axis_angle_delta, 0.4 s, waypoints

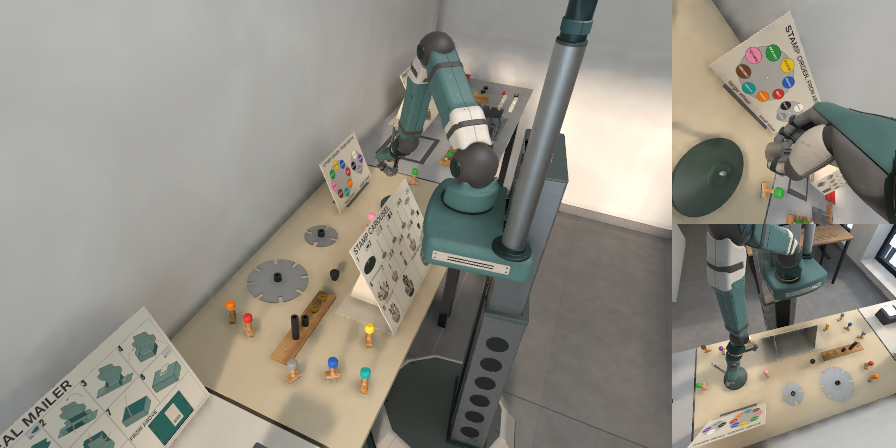R 356 -445 169, -19 -41 -89, 91 -42 0, 22, tips 15 28 124, 24 64 125, 6 65 125. Base. Camera 59 1140 1139, 24 -76 -61, -95 -31 1

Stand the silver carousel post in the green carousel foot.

position: -1.8 -1.3 -8.8; rotation: -0.15 -0.01 -0.99 2.2; gripper: 0.7; thumb: 0.0 2.4 -0.8; index: -0.1 -1.2 -0.4; middle: 0.0 -1.3 -0.5
